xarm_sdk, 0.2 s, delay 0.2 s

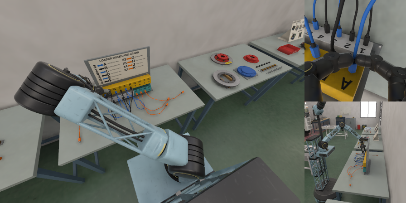R 755 272 159, 23 -33 -92, -7 93 -35, 2, tips 0 -15 159, 30 110 168, 0 10 161, -30 111 168. Base. Camera 9 172 914, 57 -25 -78, -41 -91 0
arm.set_servo_cartesian([755.2, 271.9, 159.2, -159.1, 10.8, -171.7])
arm.set_gripper_position(9)
arm.move_thumb(0.0, -15.4, 158.8)
arm.move_index(30.3, 110.4, 168.0)
arm.move_middle(0.0, 9.5, 160.7)
arm.move_ring(-30.3, 110.8, 167.7)
base.move(0.0, 0.0, 0.0)

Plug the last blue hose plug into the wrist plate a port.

arm.set_servo_cartesian([754.4, 273.3, 160.1, -159.2, 10.8, -171.4])
arm.set_gripper_position(90)
arm.move_thumb(0.0, -20.5, 157.8)
arm.move_index(30.3, 124.4, 157.0)
arm.move_middle(0.0, 18.7, 159.4)
arm.move_ring(-30.3, 125.1, 156.9)
base.move(0.1, 0.0, 0.0)
